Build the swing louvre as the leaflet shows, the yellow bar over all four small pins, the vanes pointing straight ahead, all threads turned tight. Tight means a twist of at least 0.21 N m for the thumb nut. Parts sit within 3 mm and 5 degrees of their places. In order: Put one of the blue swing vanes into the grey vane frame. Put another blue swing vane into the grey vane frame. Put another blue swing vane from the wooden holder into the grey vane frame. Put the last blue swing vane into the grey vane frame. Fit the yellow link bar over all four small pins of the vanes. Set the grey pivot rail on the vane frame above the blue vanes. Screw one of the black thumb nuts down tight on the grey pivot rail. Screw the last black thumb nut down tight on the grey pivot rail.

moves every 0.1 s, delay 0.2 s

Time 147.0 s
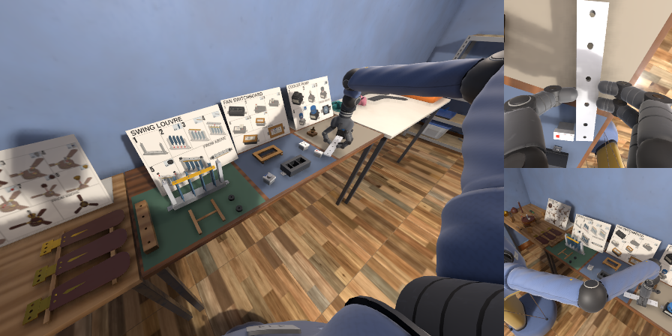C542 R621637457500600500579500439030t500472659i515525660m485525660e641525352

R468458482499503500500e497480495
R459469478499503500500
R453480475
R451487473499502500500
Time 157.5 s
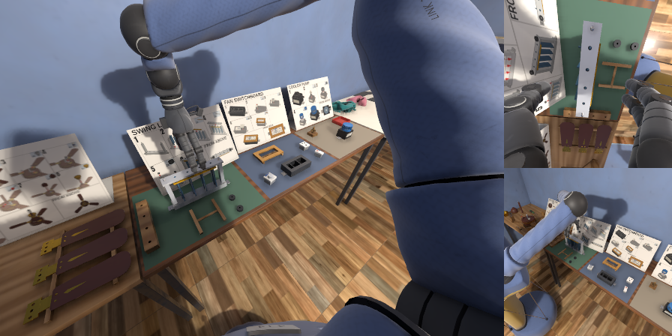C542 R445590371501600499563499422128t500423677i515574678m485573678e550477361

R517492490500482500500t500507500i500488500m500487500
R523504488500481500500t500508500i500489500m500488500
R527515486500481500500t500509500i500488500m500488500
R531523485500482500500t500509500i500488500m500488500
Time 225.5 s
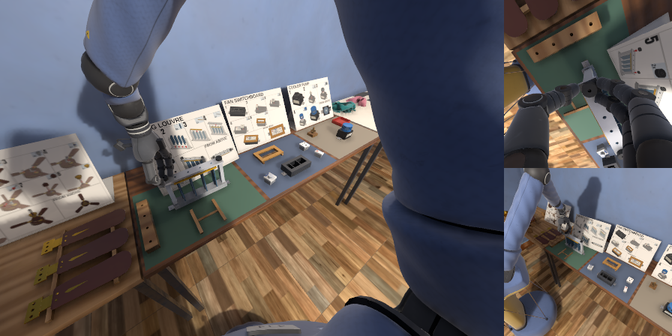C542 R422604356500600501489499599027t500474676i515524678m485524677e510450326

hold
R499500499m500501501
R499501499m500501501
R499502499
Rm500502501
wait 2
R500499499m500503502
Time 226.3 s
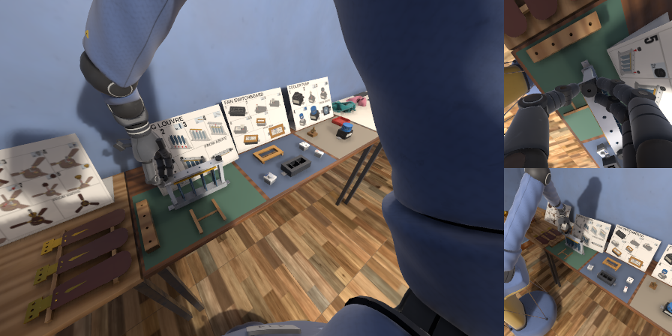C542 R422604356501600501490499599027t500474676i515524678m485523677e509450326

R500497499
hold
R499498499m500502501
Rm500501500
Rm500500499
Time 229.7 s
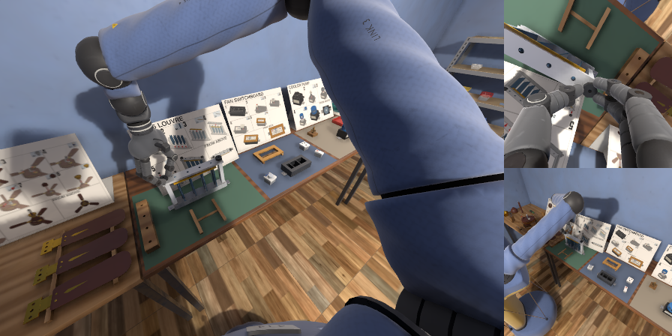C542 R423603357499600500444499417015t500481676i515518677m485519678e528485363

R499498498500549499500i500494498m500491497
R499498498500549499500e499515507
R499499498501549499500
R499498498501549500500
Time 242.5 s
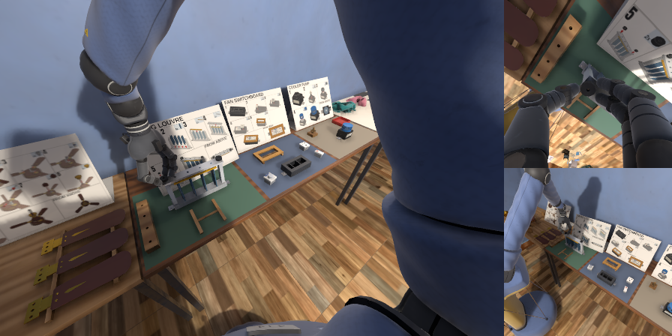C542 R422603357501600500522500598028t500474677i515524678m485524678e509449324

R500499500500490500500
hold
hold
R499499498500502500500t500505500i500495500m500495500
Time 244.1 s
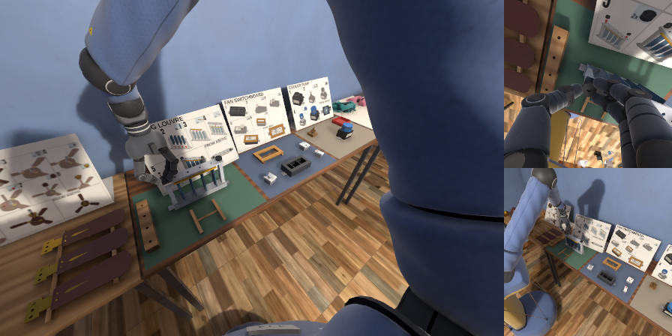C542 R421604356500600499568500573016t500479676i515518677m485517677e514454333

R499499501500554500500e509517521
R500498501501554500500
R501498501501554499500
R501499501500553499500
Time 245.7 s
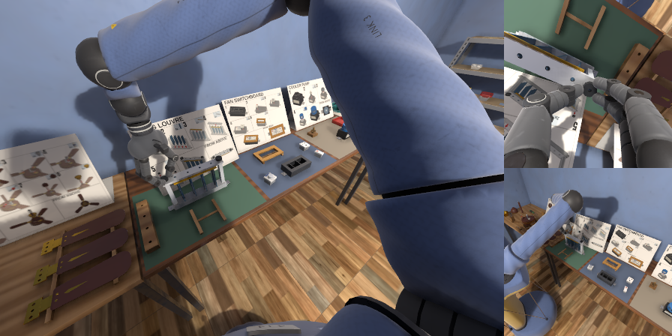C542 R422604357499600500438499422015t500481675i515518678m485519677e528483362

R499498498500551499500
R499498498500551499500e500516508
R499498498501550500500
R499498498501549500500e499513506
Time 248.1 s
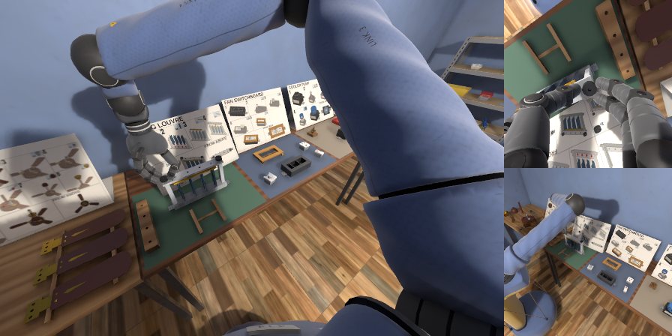C542 R423603356500600500401500487023t500476676i515522678m485522677e528486364

R499499500500450500500i500501500
R498498499500449501500e497484488
R498499499500449501500
R499499499500449500500
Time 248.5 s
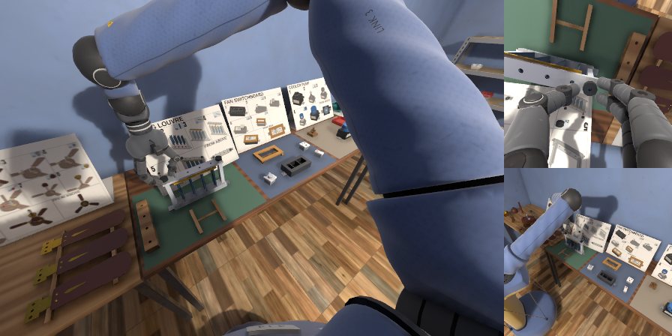C542 R423603357500600500436500423027t500474677i515524678m485524678e526480360

R498499499500449500500e493484487
R498499499500448500500
R499498499500449500500
R499499499500448500500e492484485
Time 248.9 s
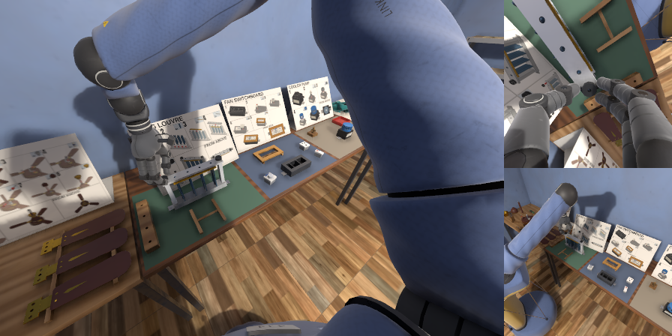C542 R422603357500600499506499400027t500474677i515524678m485524678e524473354

R499499499500449501500
R498499498500449501500e491484483
R499499498500449500500
R499499498500448500500
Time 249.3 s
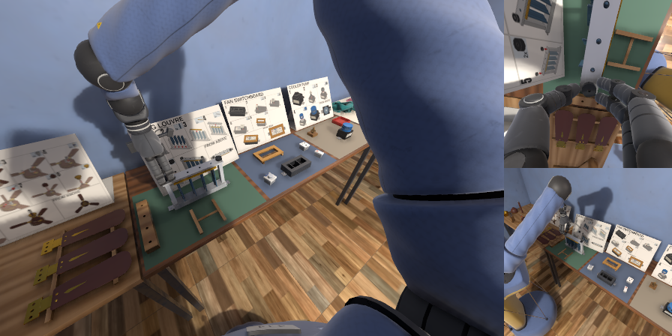C542 R422603357500600499573499431027t500474677i515524678m485524678e521466347

R499499498500447501500e490486481
R499498498500446501500
R499498497500446500500
R500499498500446500500e487487480
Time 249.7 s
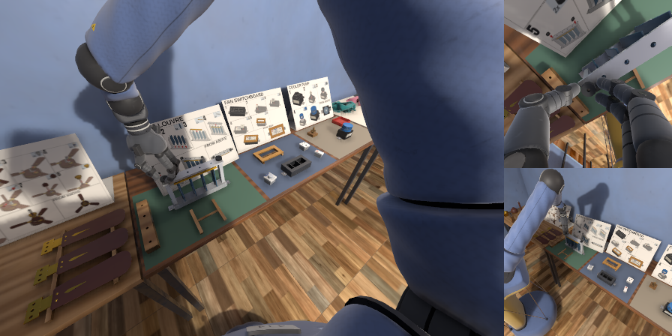C542 R421603357500600500600500502027t500474677i515524678m485524678e517458339

R500500498500446500500
R500500498499446501500e487488479
R500500498499446501500
R501500499500447500500
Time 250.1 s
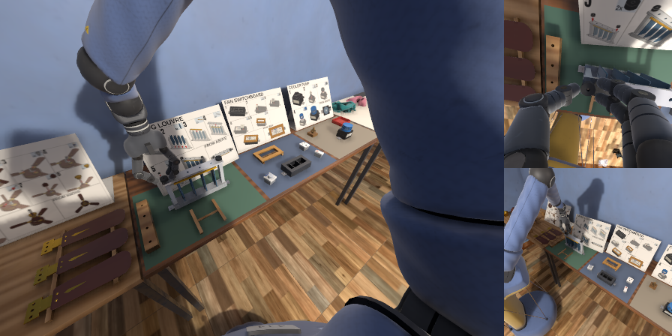C542 R421603357501600500569499573027t500474677i515524678m485524678e512452329

R501500498500446500500
R500499499500460500500
R500499499500481500500
hold
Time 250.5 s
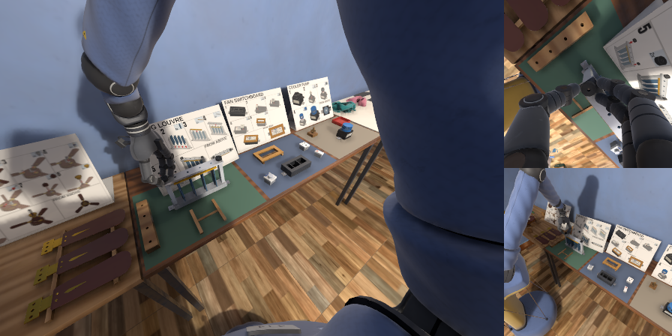C542 R422604356501600500497500600027t500474677i515524678m485524678e506447319

hold
R500499499500502501500t500506500i500495500m500495500
R500499498500504501500t500505500i500496500m500496500e506505511
R500499498500505500500t500504499i500497499m500497499e507507514
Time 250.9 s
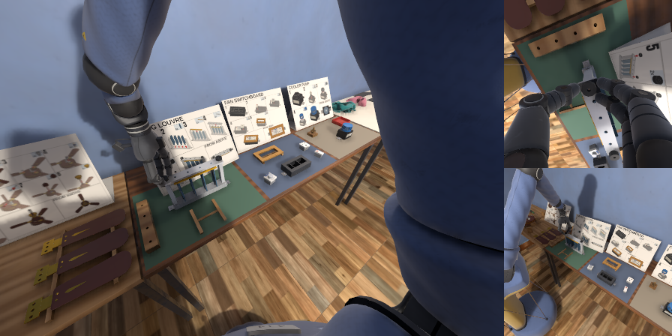C542 R422604356501600500480500598027t500474677i515524678m485524678e504446317

R499499499500507500500t500506497i500496498m500496498e507509517
R499500499500515500500t500509496i500494498m500494498e513514526
R499499499500525500500t500508497e515516530
R499499499500538499500i500495499m500494499
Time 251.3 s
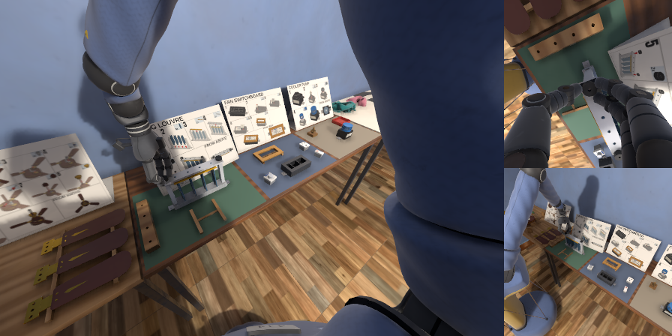C542 R422604356500600500487500599019t500479676i515520677m485520678e508448322

R498499500501548499500t500507498
R498499500501553499500t500508498i500495499
R499499500500553500500
R499499500500553500500t500509497
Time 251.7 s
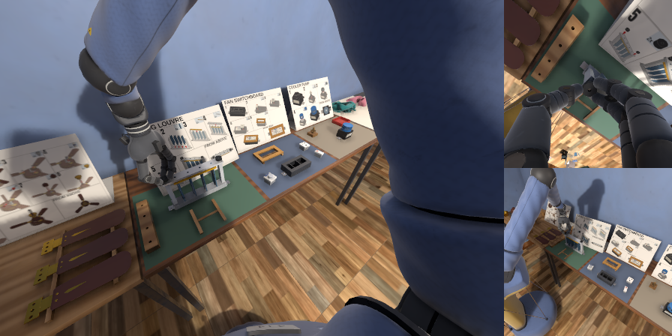C542 R422604356500600500538500593015t500480676i515518677m485518677e513454333

R499499501500554499500t500509497i500494498m500494498e508518521
R499499500501554499500
R500499500501554499500
R500499500500553500500e507519519
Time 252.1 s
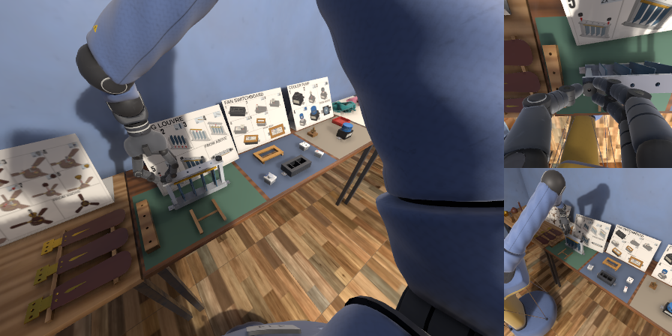C542 R421604356500600499592500539015t500480676i515518677m485518677e518461342

R500499501500552500500
R501499500500551499500
R501499500500551499500
R501499500500551499500e504517514
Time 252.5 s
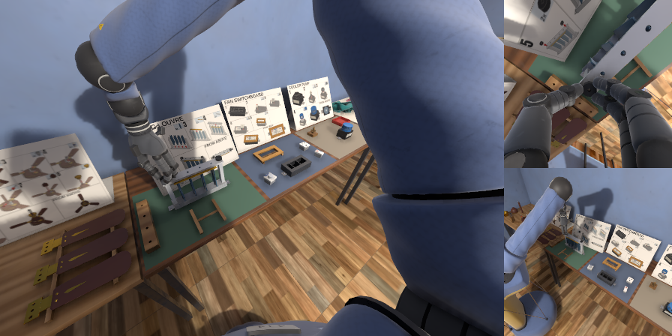C542 R421604357499600499593500462015t500480676i515518677m485518678e522469350

R501499499500550499500
R501499499501551499500
R501499499500551499500e504518513
R501499498500550500500
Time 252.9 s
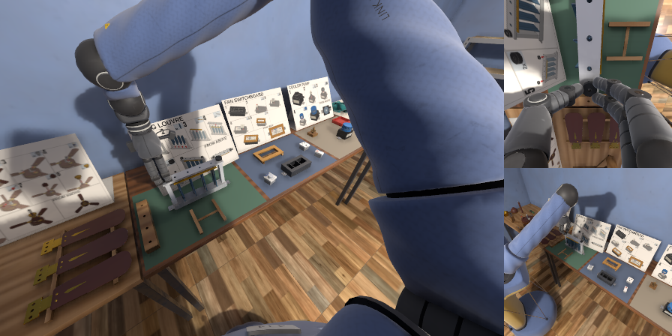C542 R422604357499600499542499409015t500480676i515518677m485518678e525476357

R501499498500534500500
R501499498500514499500
hold
hold
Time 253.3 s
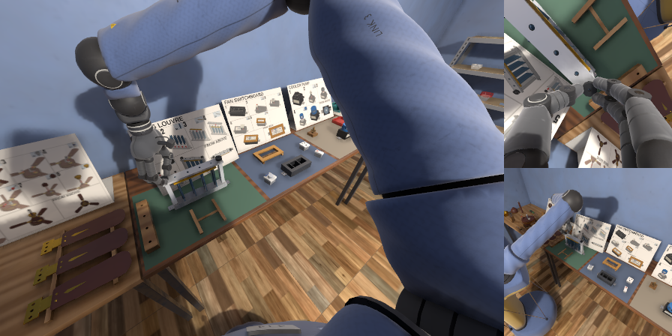C542 R422604357499600500478499402015t500481676i515518677m485518678e528483362

R499498498500501500500t500511496i500492497m500492497
R499498498500505500500t500517493i500487495m500487495
R499498498500512500500t500519492i500486495m500486495
R498498498500519500500m500486495
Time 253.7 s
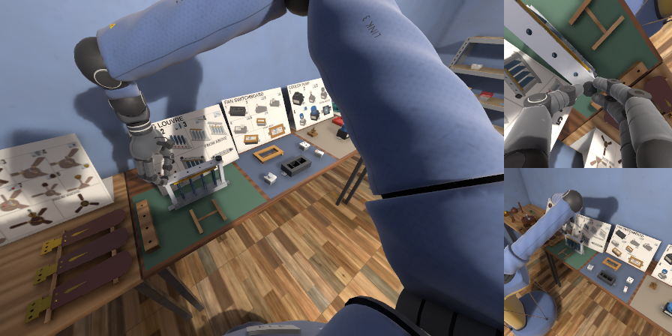C542 R422604357500600499474499403015t500481676i515518677m485518678e527483362

R498498498500526500500i500485494m500486495e499508504
R499498498500531500500t500519492
R499498498500533500500
R498498498500532500500e500508505
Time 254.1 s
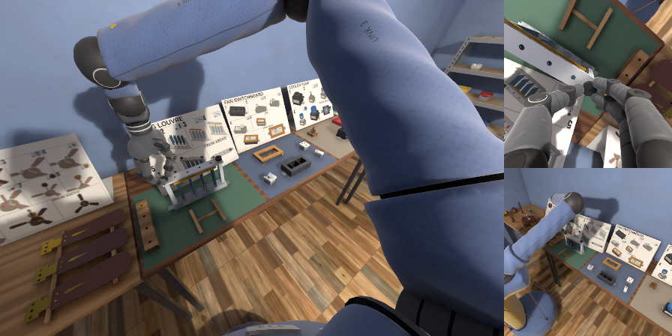C542 R422604357499600500450499413013t500481676i515517677m485517677e527485363

R498498498500533500500e497494496
R498498498500533500500e497493496
R498498498500533500500
R498498498500530500500
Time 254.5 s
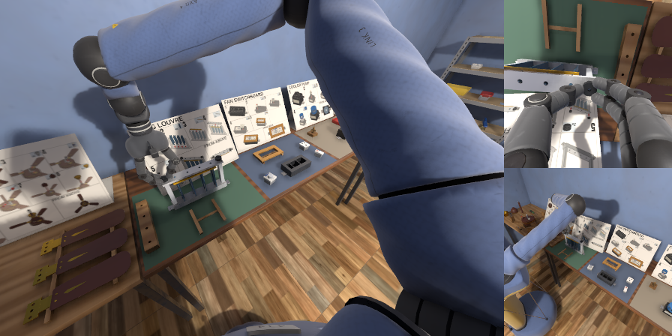C542 R422604357499600500415499447013t500481676i515517677m485517677e527487364

R498498499500520500500
hold
hold
hold
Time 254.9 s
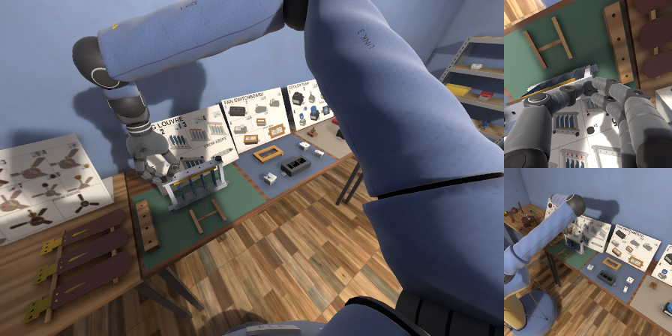C542 R422604356500600500401500485013t500481676i515517677m485517677e528489365

R498499498500516500500e498491494
R498499498500530500500e497490493
R498498498501524500500
hold
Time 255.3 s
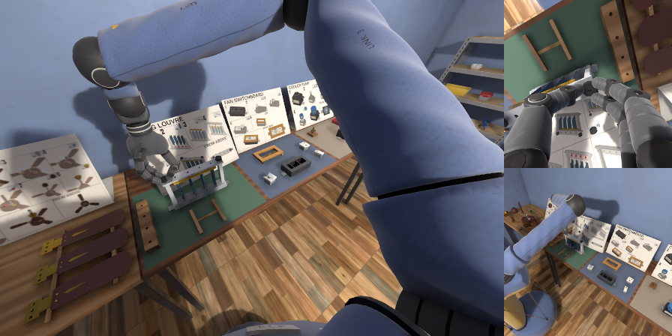C542 R422604356500600500400500494013t500481676i515516677m485517677e527487364

hold
hold
Rt500510497i500494498m500493498
Rt500499500i500499500m500499500
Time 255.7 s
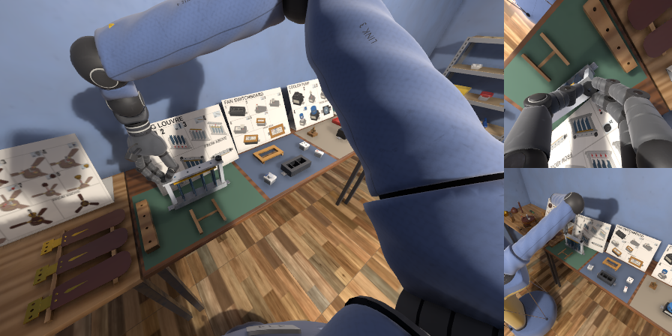C542 R422603356500600501401500515013t500481676i515516677m485518678e527486363

Rt500499500i500501500m500501500
Rt500498500i500503500m500503500
Rt500497500i500504500m500504500
Rt500493499i500509500m500508499
Rt500488499i500515500m500511499
Rt500491500i500512501m500509500
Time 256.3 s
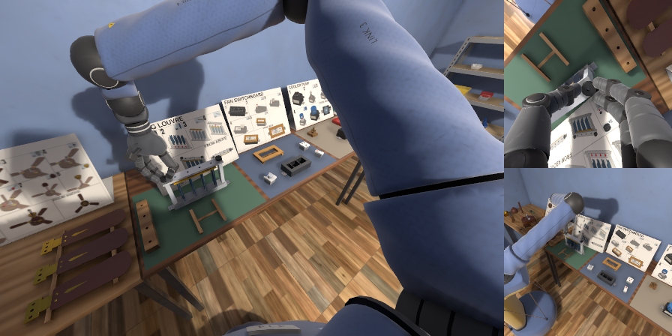C542 R422603356500600501401500515019t500477677i515518677m485520678e527486364

Ri500507501
hold
hold
R499498499m500501500
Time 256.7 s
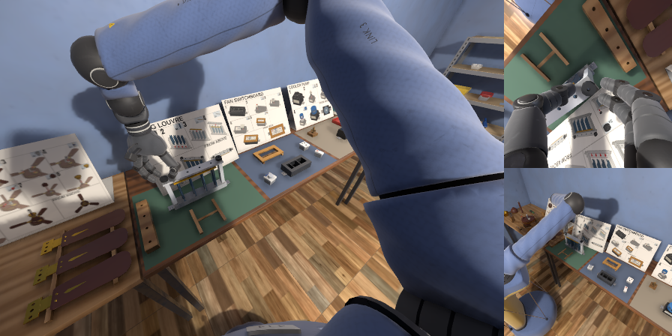C542 R422603356500600501401500515042t500467677i515532678m485531678e527486363

hold
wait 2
R500490499t500492500i500508500m500509500
R500480498t500483500i500517500m500517500
R501470497t500483500i500518500m500517500
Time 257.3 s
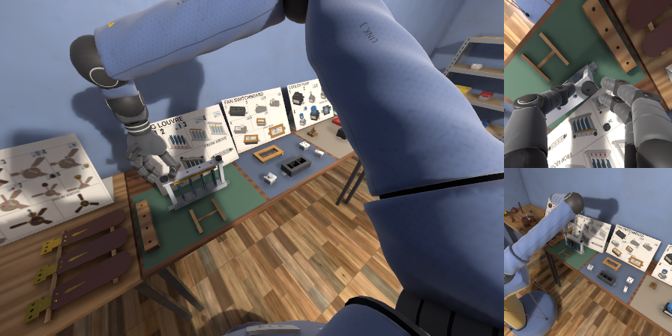C542 R422603356500600501401500515042t500467677i515532678m485532678e527486363

R502465494i500512500m500512500e506479488
R505461489e508465478
R509463484e511463477
R511467482e513473483
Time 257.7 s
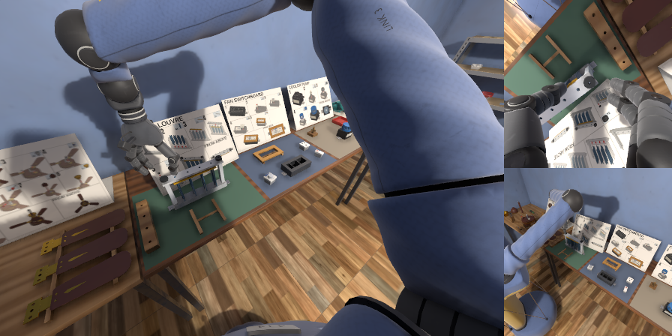C542 R423592355499600501401499515076t500450677i515549678m485548678e530479360

R510473483e513484490
R507482488e509491494
R504489492
R501495495
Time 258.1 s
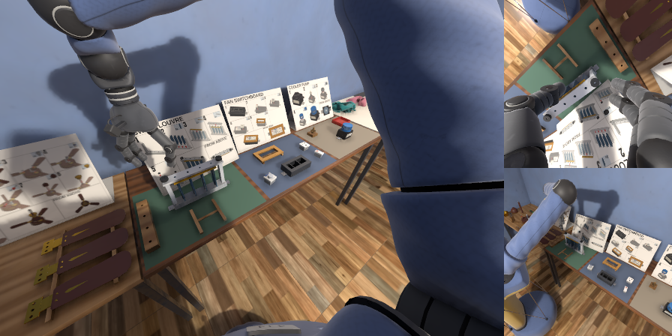C542 R427578349499600501401499515079t500448677i515550678m485550678e535467353

hold
hold
hold
hold
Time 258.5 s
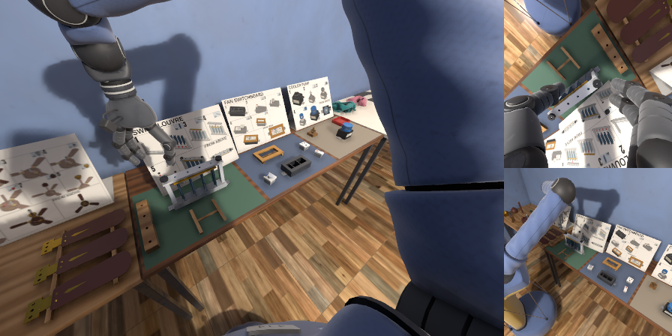C542 R428576347499600501401499515079t500448677i515550678m485550678e537465351

hold
hold
hold
hold
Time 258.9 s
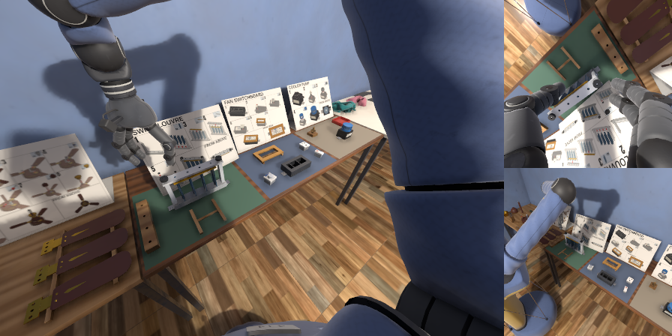C542 R428576347500600501401499515079t500448677i515550678m485550678e537465351

hold
hold
hold
hold
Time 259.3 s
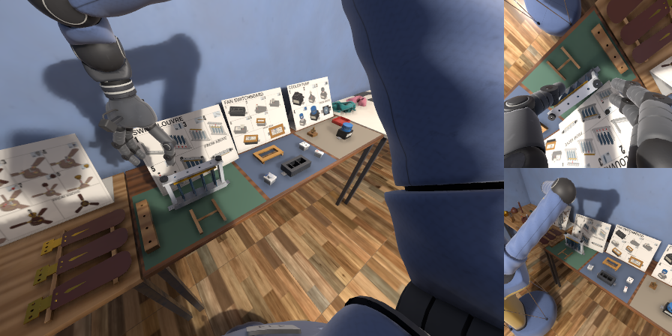C542 R428576347500600501401499515079t500448677i515550678m485550678e537465351

done
